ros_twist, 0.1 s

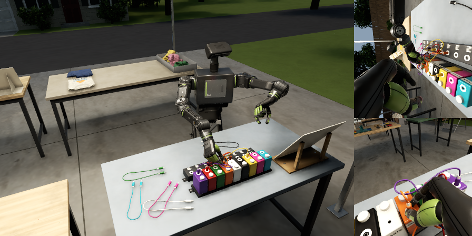R 790 -91 117, 29 61 -74, 90 -43 0, 0, tips 16 38 124, 16 59 126, 7 45 63, -10 43 56, -22 42 51. L 663 151 271, 71 -9 -70, 12 99 0, 13, tips 15 -27 124, 15 -67 125, 6 -44 74, -10 -40 66, -22 -39 60. Base. Camera 1755 -350 935, -87 3 -49, 5 100 -4

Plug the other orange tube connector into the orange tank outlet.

right_twist: {linear: {x: 0.003, y: 0.000, z: -0.001}, angular: {x: 0.00, y: 0.00, z: 0.00}}
right_gripper: {position: 0.000}
right_thumb: {thumb_x: 0.000, thumb_y: 0.000, thumb_z: 0.000}
right_index: {index_x: 0.000, index_y: 0.000, index_z: 0.000}
right_middle: {middle_x: 0.000, middle_y: 0.000, middle_z: 0.000}
right_ring: {ring_x: 0.000, ring_y: 0.000, ring_z: 0.000}
right_little: {little_x: 0.000, little_y: 0.000, little_z: 0.000}
left_twist: {linear: {x: 0.004, y: 0.000, z: -0.002}, angular: {x: 0.00, y: 0.00, z: 0.00}}
left_gripper: {position: 0.013}
left_thumb: {thumb_x: 0.000, thumb_y: 0.000, thumb_z: 0.000}
left_index: {index_x: 0.000, index_y: 0.000, index_z: 0.000}
left_middle: {middle_x: 0.000, middle_y: 0.000, middle_z: 0.000}
left_ring: {ring_x: 0.000, ring_y: 0.000, ring_z: 0.000}
left_little: {little_x: 0.000, little_y: 0.000, little_z: 0.000}
cmd_vel: {linear: {x: 0.000, y: 0.000}, angular: {z: 0.00}}
